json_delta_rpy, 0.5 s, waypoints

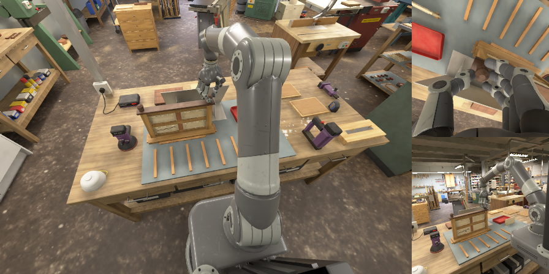R 690 -12 301, 0 0 -100, -38 92 0, 27, tips 0 -22 175, 30 17 176, 0 28 178, -30 16 176. Base. Head -11 53. Camera 13 142 846, 59 -11 -80, -19 -98 0

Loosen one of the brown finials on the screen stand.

{"arm": {"position": {"x": -0.7, "y": 2.0, "z": 0.9}, "rotation": {"roll": 0.0, "pitch": 0.0, "yaw": 35.8}, "grip": 0.08, "thumb": {"thumb_x": 0.0, "thumb_y": 9.8, "thumb_z": -3.6}, "index": {"index_x": 0.0, "index_y": -0.7, "index_z": 0.0}, "middle": {"middle_x": 0.0, "middle_y": -10.5, "middle_z": -2.9}, "ring": {"ring_x": 0.0, "ring_y": -0.8, "ring_z": -0.1}}, "base": {"forward": -0.1, "left": 0.0, "turn_left": 0.0}}
